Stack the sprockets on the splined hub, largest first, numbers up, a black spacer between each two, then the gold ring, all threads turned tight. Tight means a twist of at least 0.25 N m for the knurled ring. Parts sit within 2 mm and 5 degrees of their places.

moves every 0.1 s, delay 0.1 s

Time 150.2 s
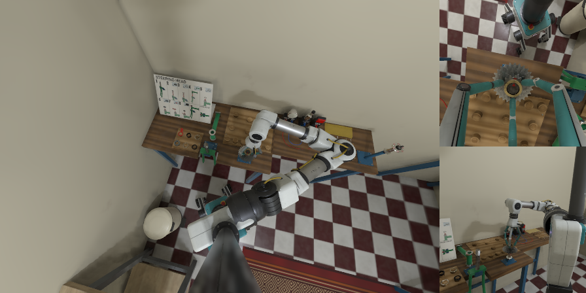C569 R546721326500600500415500552047t500470699i526515700m474515700e630654300

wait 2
R498499498500502500500t500505500i495497500m505498500
R498500498500503500500
R498500498500505500500t500505500i495497500m505497500
R499500498500506500500t500502499i496497498m503498499
R499499498500508500500t500509497i488493496m511493496
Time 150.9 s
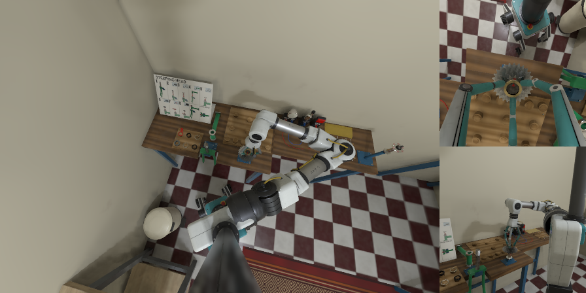C569 R546721326500600500416500554041t500473700i523513700m477513700e630654301

R499499498500514500500t500515495i480489493m519489493
R499499498500532500500t500517495i478488492m522487492
R498499498500551500500m521487493
R498499498500566500500t500515496i478489493m520486493
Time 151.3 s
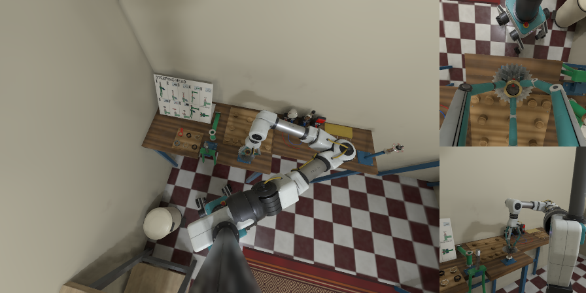C569 R546721326500600500425500566037t500476698i522512699m479513699e630654300

R498498499500574500500
R499498499500577500500
R499498499500578500500
R499499499501578500500
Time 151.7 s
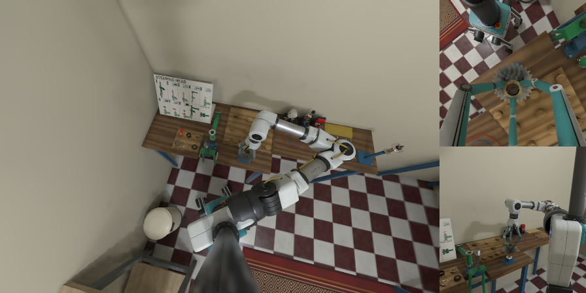C569 R545721326500600500487500599037t500476698i522512699m479513699e630654300

R499499499501579500500
R499498499500579500500
R499498499500579500500
R499498499500579500500
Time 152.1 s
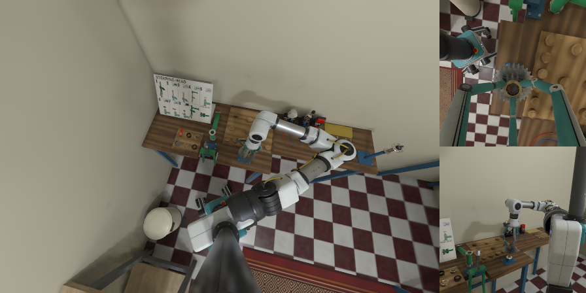C569 R545721326500600500564500577037t500475698i522512699m479513699e630653300

R499498499500579500500
R499498498500579500500i478490493
R499498498500579500500
R499498498500578500500
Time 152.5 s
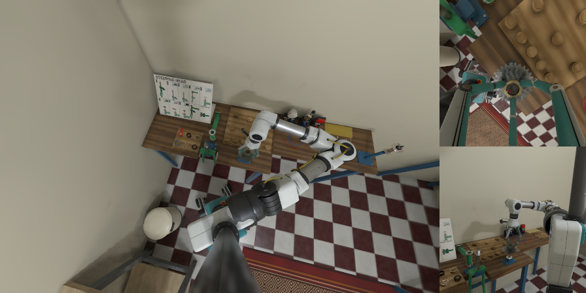C569 R545721326500600500600500505037t500475698i522512699m479513699e630653300

R499498499500578500500
R499498499500578500500
R499498499500579500500
R499498498500579500500
